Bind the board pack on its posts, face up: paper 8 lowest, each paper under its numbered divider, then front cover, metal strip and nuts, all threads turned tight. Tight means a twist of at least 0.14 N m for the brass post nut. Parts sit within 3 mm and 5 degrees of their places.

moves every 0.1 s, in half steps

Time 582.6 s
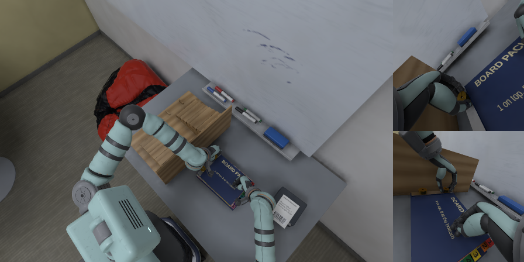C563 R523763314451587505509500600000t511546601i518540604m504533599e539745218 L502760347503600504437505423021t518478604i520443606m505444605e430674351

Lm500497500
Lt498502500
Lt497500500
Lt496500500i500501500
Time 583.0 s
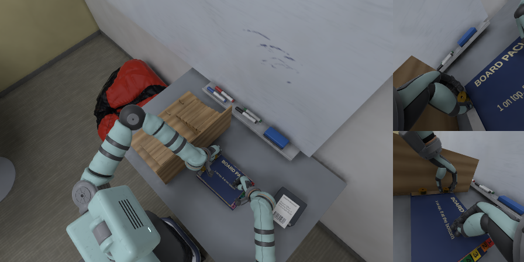C563 R523763314451587505509500600000t511546601i518540604m504533599e539745218 L502760347503600504437504423027t517481604i520440606m505442605e430674351

Lt497500500m501499500
Lt498500500
hold
Lt499500500
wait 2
L500498500500484500500
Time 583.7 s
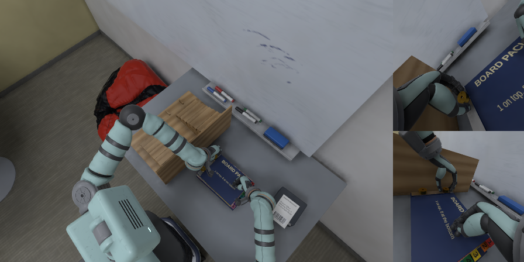C563 R523763314451587505509500600000t511546601i518540604m504533599e539745218 L502760347503600504437504423027t513481604i520441606m506441605e430674351

L500500500500466500500
L501500498500460500500
L501500498500462500500t500498500i500504500m500503500
L500498500500476500500t500495500i500506500m500505500
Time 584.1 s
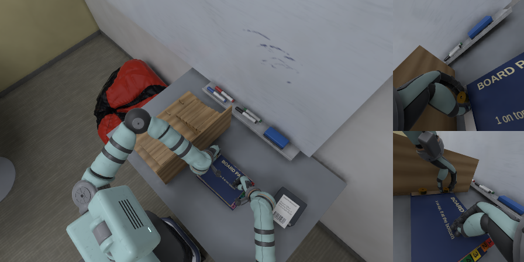C563 R523763314450587505509500600000t511546601i518540604m504533599e539745218 L502761347502600504460504408026t513480604i520442606m506441605e436674347

Li500506500m500505500
Lt500496500i500506500m500505500
Lt500496499i499503499m500502499
L498500499t501485496i498508497m499507497
Lt502475491i498512495m499511495
Lt502474489i498514494m499513494
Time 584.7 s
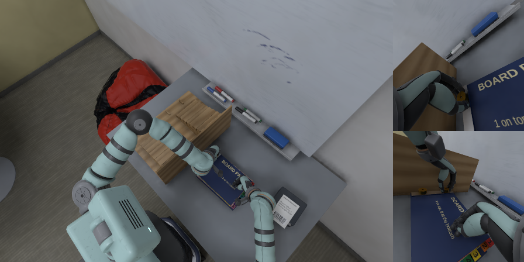C563 R523763314450587505509500600000t511546601i518540604m504533599e539745218 L502761347502600504463504407017t513476604i520447605m505446605e437674346

Lt502474489i498515494m500514494
L499498502
Li497515495
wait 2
L499498502500518500500
L496498502500534500500
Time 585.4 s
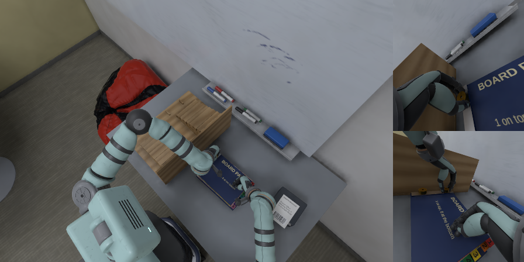C563 R523763314450587505509499600000t511546601i518540604m504533599e539745218 L502761347502600504462504408016t514476604i520447605m506446605e435674347

L496498502500540500500
L496498502500538500500
L496498502500524500500t497474489m499512495
hold
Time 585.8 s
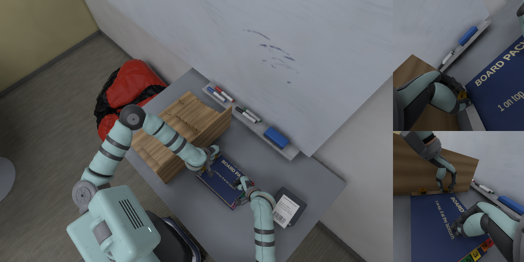C563 R523763314450587505509500600000t511546601i518540604m504533599e539745218 L502761347503600504437505422016t519475604i520446606m506447605e430674351

hold
L500498500
Lt494474489i498517494m499511495
hold
Lt493474489i498516494
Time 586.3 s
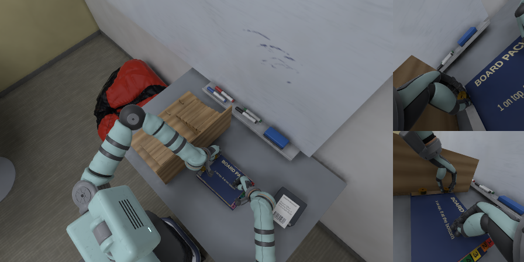C563 R523763314450587505509499600000t511546601i518540604m504533599e539745218 L502761347503600504437504423016t518475604i521447606m506447605e430674351

Lt495478491i497513495m499509496
L496498502t498491498i498505499m500504499
L495498503t501500500i500499500m500501500
Lt501501500i500498500m500499500
Lt500502500i500498500
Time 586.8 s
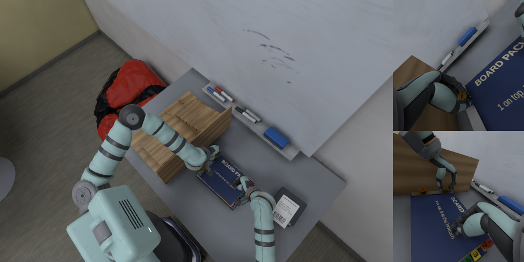C563 R523763314450587505509499600000t511546601i518540604m504533599e539745218 L502761347503600504437505423018t519477604i521445606m506446605e430674351

Lt499502500i499498500m500498500
Lt499504500i499497500m500496500
Li500497499
Lt499502500i500497500
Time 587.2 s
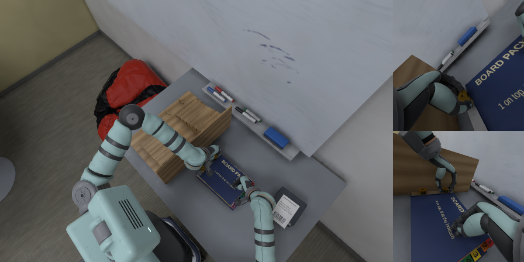C563 R523763314451587505509500600000t511546601i518540604m504533599e539745218 L501761347503600504437504423025t519480604i521442606m506443605e430674351

Lt497500500i500499500
Lt496500500
Lt496500500
Lt497500500
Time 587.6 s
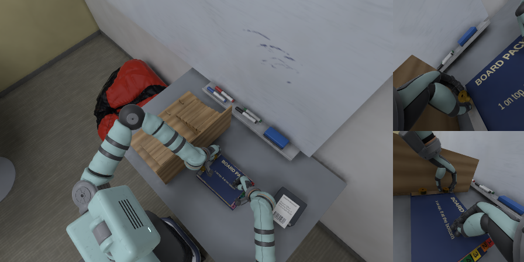C563 R523763314450587505509500600000t511546601i518540604m504533599e539745218 L501761347503600504437504423027t514481604i521440606m506441605e430674351

hold
hold
hold
L501500498500478500500
L501500498500454500500
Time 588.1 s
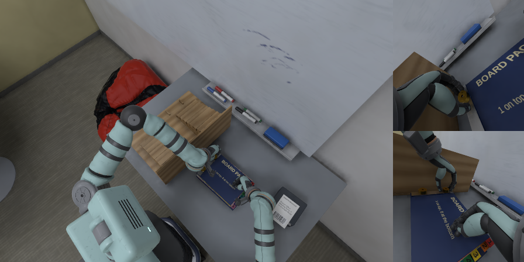C563 R523763314451587505509500600000t511546601i518540604m504533599e539745218 L501761347502600504442504418027t513481604i521440606m506441605e431674350

L503498497500446500500
L503498497500450500500t500498500i499505499m500503500
L501498498500470500500t500496500i499507499m500505500
L500498500500490500500t500496500m500505500
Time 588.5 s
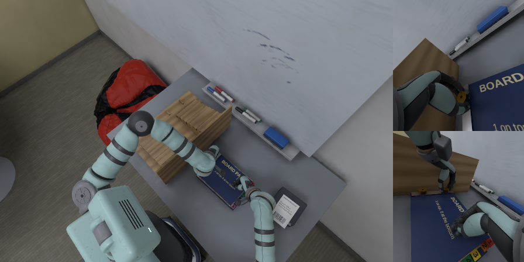C563 R523763314450587505509499600000t511546601i518540604m504533599e539745218 L502761347501600504473504404023t513479604i520444605m506444605e438674345

L500500500500498500500t500496500i500502500m500505500
Lt500496499i500502500m499503499
Lt501484495i499508497m499508496
Lt503474489i498513495m499513493
Lt502478492i498511496m499511495
Lt502481493i498509497m500510496
hold
Li499510497
hold
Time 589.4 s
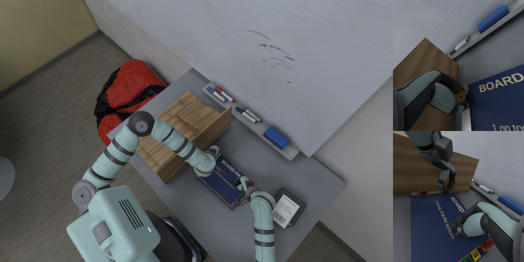C563 R523763314451587505509500600000t511546601i518540604m504533599e539745218 L502761347501600504473504404017t513476604i520446605m506446605e439675345

hold
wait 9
L499498502500524500500
L497498500500546500500
L497498500500554500500
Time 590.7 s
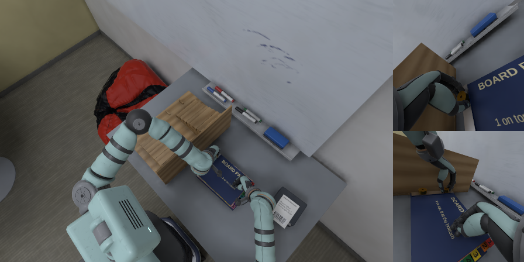C563 R523763314450587505509499600000t511546601i518540604m504533599e539745218 L502761347502600504457504410017t515476604i521446605m506447605e435674348

L499498502500550500500t500479493i498511496
L500498500500532500500t498477491i497513495m499511495
Lt497474489i497515495m499511495
Lt495473488i498516494
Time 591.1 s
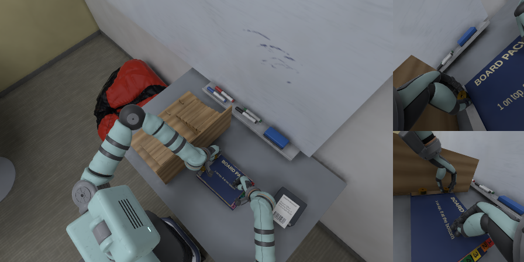C563 R523763314451587505509500600000t511546601i518540604m504533599e539745218 L502761347503600504437504423015t519475604i519445605m505448604e430674351

hold
L500498500t497480492i499513496m500508496
Lt498493498i499504499m500503499
Lt500501500i499499500m500499500
Lt500501500i499499500
Lt500502500i499498500m500498500
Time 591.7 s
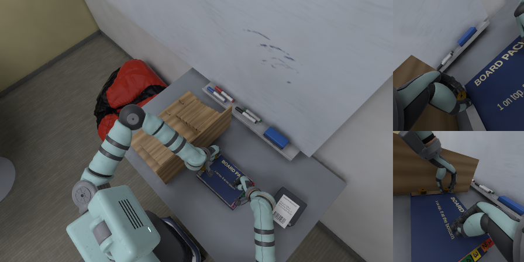C563 R523763314451587505509500600000t511546601i518540604m504533599e539745218 L502761347503600504437504423019t520477604i519443605m503447605e430674351

Lt499502500i499498500m500498500
Li500498500m500498500
Li500499500m501498500
hold
Lt498501500m501498500
Lt496502501i501500500m501497500
Lt496502501
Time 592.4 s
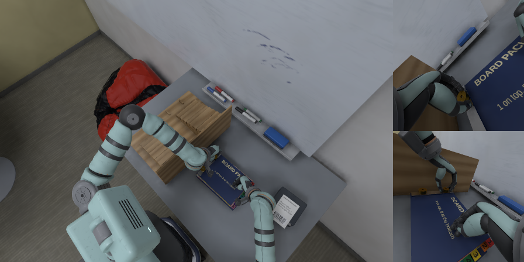C563 R523763314451587505509500600000t511546601i518540604m504533599e539745218 L502761347503600504437504423024t517479604i519441605m505443605e430674351

Lt496501501
Lt497501500
hold
Lt498501500
hold
L500498500500496500500
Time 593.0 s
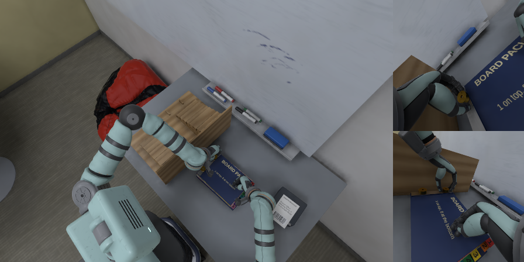C563 R523763314450587505509500600000t511546601i518540604m504533599e539745218 L502761347503600503437504423026t513480604i520441605m505441605e430674351

L497498500500474500500
L497498500500452500500
L498498499500444500500t501500500
Rt505519488 L497500500500446500500t500497500i500503500m500502501
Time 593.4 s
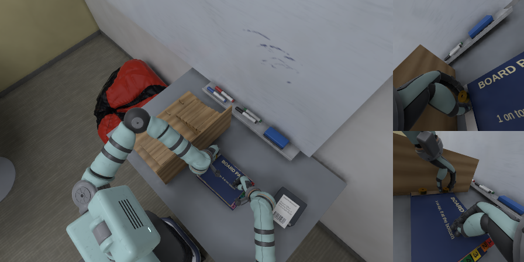C563 R523763314451587505509500600000t511546601i518540604m504533599e539745218 L501761347502600504462504407027t512481605i520441605m505441605e436674347

L497500500500466500500t500494500i500505500m500504501
Li500505500m500505500
Lt500495500i500501500m500506500
Lt501495499i499504499m500503499
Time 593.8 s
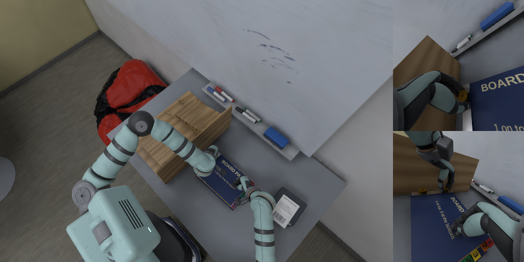C563 R523763314451587505509500600000t511546601i518540604m504533599e539745218 L501761347501600504477504403020t513477605i520444606m505446605e438674345

Lt502484495i499510497m500506497
Lt503474489i498515495m500511494
L500498500t503471487i498517494m500512494
Lt503471487i497518494
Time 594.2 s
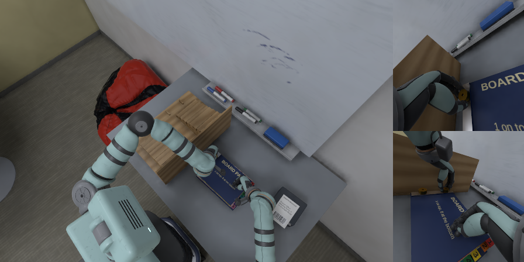C563 R523763314451587505509500600000t511546601i518540604m504533599e539745218 L501761347501600504477504403014t511474604i521444606m506450604e438674345

Li497519493
Lt509475489i496519493m499510496
Lt510476489
Lt510480491i496517494m499508496
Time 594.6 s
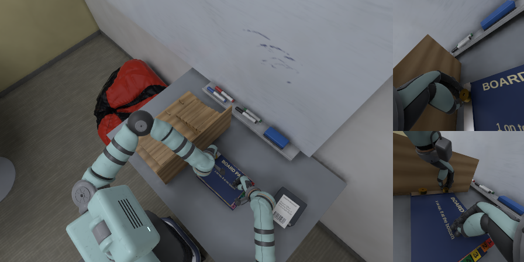C563 R523763314451587505509500600000t511546601i518539604m504533599e539745218 L500761348501600504477504403001t505465601i520446606m505455602e438674345

Lt509484494i498516495m499505498
Lt509487496i498514496m499504499
Lt509492498i498512497m500501500
Lt508496499i498510497m500499500
Lt508498500i499508498m500498501
Lt508500501i499507498m500498501
Lt508501501m500498501
Lt508502502i499506499m500498501
Lm500498501
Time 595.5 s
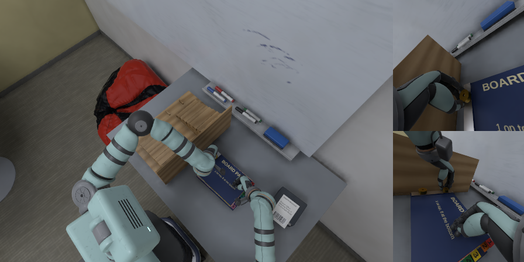C563 R523763314451587505509500600000t511546601i518539604m504533599e539745218 L500761347501600504477504403008t506469603i520445606m505452604e438674345

L504498495500500500500
Lt507500500i499506498
Lt507501500i499505498m500499500
hold
Lt507499501i499506499
Lt505493499i499508498m500502499
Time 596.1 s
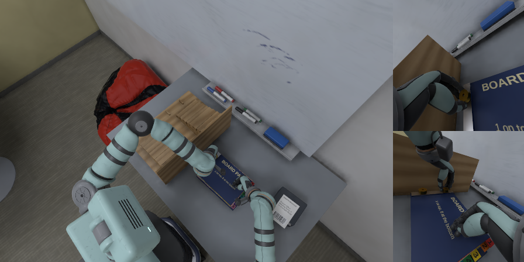C563 R523763314451587505509500600000t511546601i518539604m504533599e539745218 L501761347501600504477504403013t508474604i520445606m505450605e438674345

Lt504486496i499510497m500505498
L503498500500506500500t504484495i499512497
L503498500500526500500t504487496i499511497
L503498500500548500500t504488496i498510497m500502499
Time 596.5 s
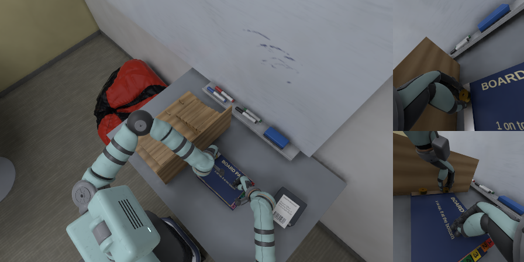C563 R523763314451587505509499600000t511546601i518539604m504533599e539745218 L501761347501600504469504405011t509473604i521445606m505453604e437674346

L503498500500558500500t503490497i498510497m500501500
L504498498500556500500t503491497i498509497m500499500
L505498497498536499500t503493498m500498501
L504498495498514499500t503492498
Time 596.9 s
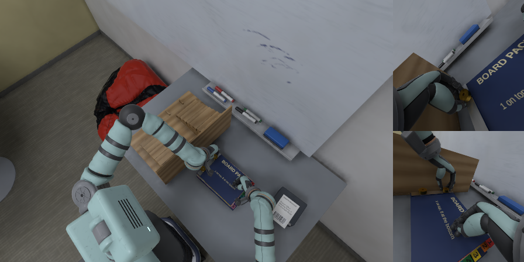C563 R523763314451587505509500600000t511546601i518539604m504533599e539745218 L501761348502600504439504421010t508471603i520444606m505453604e430674351

Lt503489497i499512497m500501500
Lt503487496i499513497m500503499
L500498500500500500500
hold
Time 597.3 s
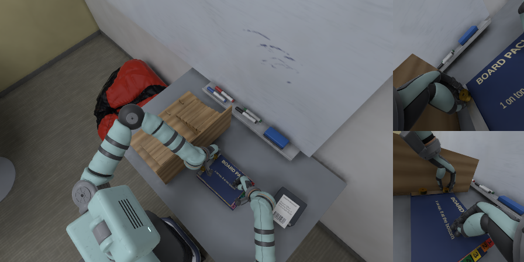C563 R523763314451587505509500600000t511546601i518539604m504533599e539745218 L501761348503600504438504422009t507471603i521445607m505453604e429674352

Li498512496
L501498496t507489497i498512496m500503498
hold
L502498494500502500500t507494499i498509497m500499500
L504496493t507504501i498502499m500492502
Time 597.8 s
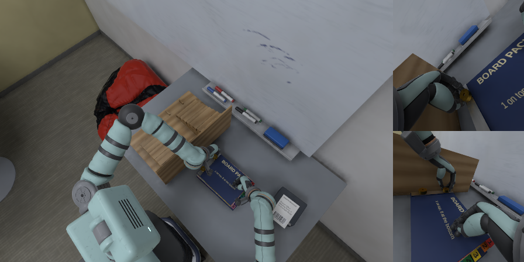C563 R523763314451587505509500600000t511546601i518539604m504533599e539745218 L501761348503600504438505422004t506467602i521445606m505455603e429674352

L504496493t507512502i499496499m500487502
Lt507513502i499496499m500488502
L504498495500502500500t507512501i499496499
L501498498t504508500
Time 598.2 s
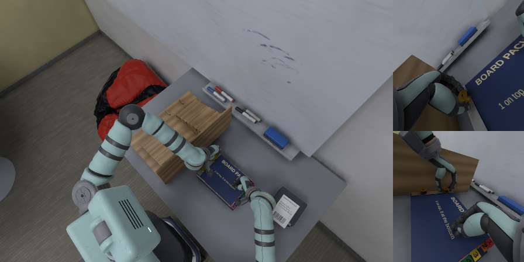C563 R523763314450587505509499600000t511546600i518539604m504533599e539745218 L501761347503600504437505423027t513481604i520441605m505442605e430674351

Lt501502500i500499500
hold
Lt499498500
Li500501500
Lt499499500
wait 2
L501498498500462500500
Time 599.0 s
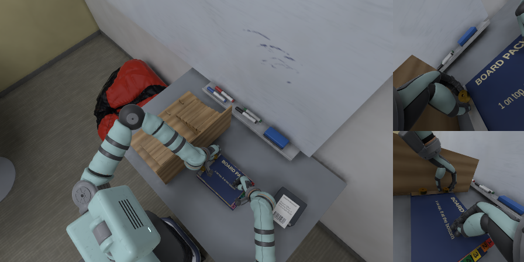C563 R523763314451587505509500600000t511546600i518539604m504533599e539745218 L501761347503600504437505423027t513481604i520441605m505441605e429674351

L504498498500422500500
L505500497500410500500
L504500495500414500500t500498500i500502500m500503500
L501498496500448500500t500495500i500504500m500505500
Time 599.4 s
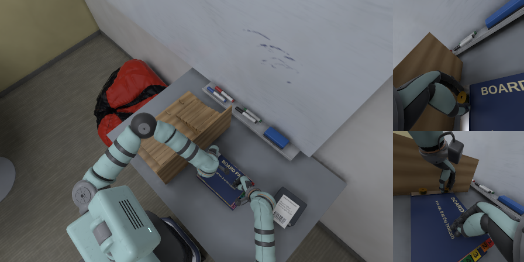C563 R523763314450587505509499600000t511546600i518539604m504533599e539745218 L502761347500600504493504400026t513480604i520441605m505442605e442676343

L500498497500482500500i500504500
Lt500496500i500505500
Lt500495499i500502500m500503499
Lt501482494i499508497m500510496
Lt503471488i498514495m500515493
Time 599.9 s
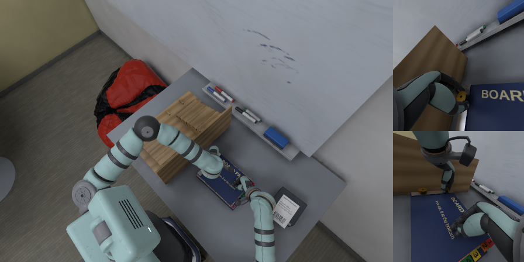C563 R523763314450587505509499600000t511546600i518539604m504533599e539745218 L502761347500600504501504400017t513475604i520445605m505446605e444676341

Lt502477491i498511496m500512495
Lt502475490i498513496m499514494
Lt502472488i498515495m499515493
L500498503t503469485i498517494m499516492
hold
Lt503467484m500516492
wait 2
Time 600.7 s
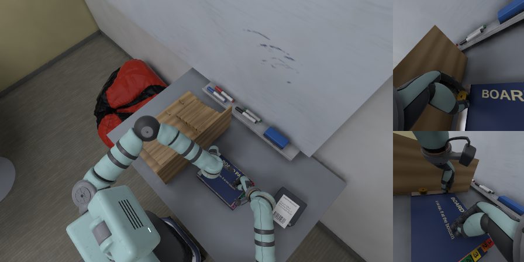C563 R523763314451587505509499600000t511546600i518539604m504533599e539745218 L502761347500600504501504400016t515475604i521446605m506447605e444676341

hold
L502498501500526500500
L502498501500554500500t501468484m498515493
L500498500500562500500
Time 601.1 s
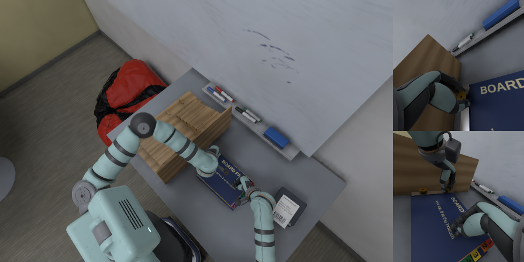C563 R523763314450587505509499600000t511546600i518539604m504533599e539745218 L502761347501600504476504403015t517475604i521447605m507447605e440675344

L498498499500560500500
L497498500500562500500
L497498500500558500500t496470486i497514495
L498498499500536500500t494470485i497515494
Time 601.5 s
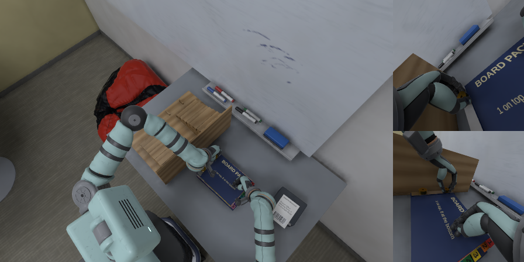C563 R523763314451587505509500600000t511546600i518539604m504533599e539745218 L502761347502600504438504421014t522474603i520447605m506447605e431674350

hold
Lt491472486m498516492
Lt490475488i498510496m498517492
L497498500500500500500
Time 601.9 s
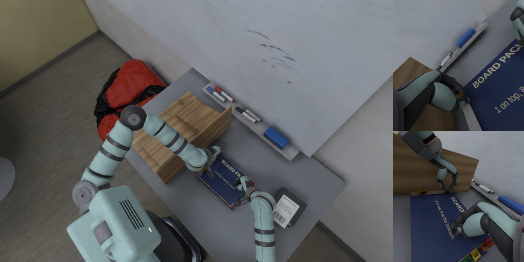C563 R523763314450587505509499600000t511546600i518539604m504533599e539745218 L503761346503600504436504423008t520470602i520451604m504446605e431674351

hold
Lt491477488i498508497m500518491
hold
Lt492480491i499506498m500516492
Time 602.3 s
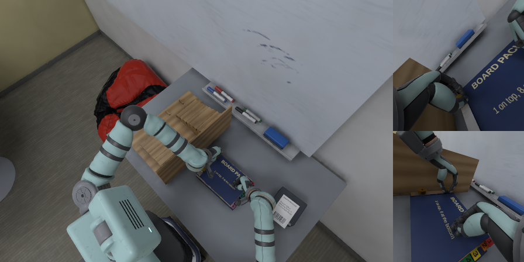C563 R523763314450587505509499600000t511546600i518539604m504533599e539745218 L503761345503600504435505424006t518469602i519454603m506446605e431674351

L492498509t497492498i500501500m499507498
L491498511500496500500t502501500i501496501m499500500
L491500511t502502500i501495501m499499500
L492500509t500502500i500496501m499499500
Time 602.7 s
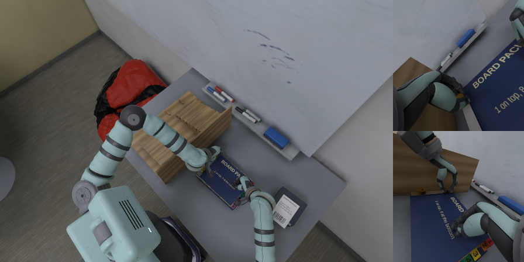C563 R523763314450587505509499600000t511546600i518539604m504533599e539745218 L503761346503600504436505424012t521472603i520450604m506444606e430674351

Lt499502500i500497500m499498500
Lt497504500i500496500m499496500
Lt494507501i500493501
Lt491508501i500492501m500499499
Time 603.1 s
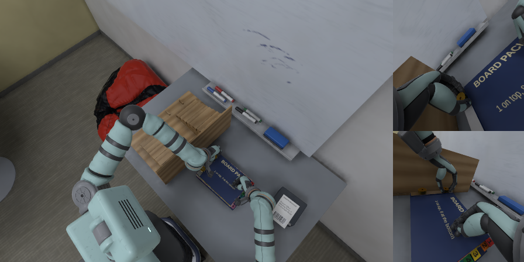C563 R523763314450587505509499600000t511546600i518539604m504533599e539745218 L502761347503600504436505423023t518478604i520444605m505440606e430674351

Lt490507501i500495501
Lt494504500i500499500
Lt499500500
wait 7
L501498498
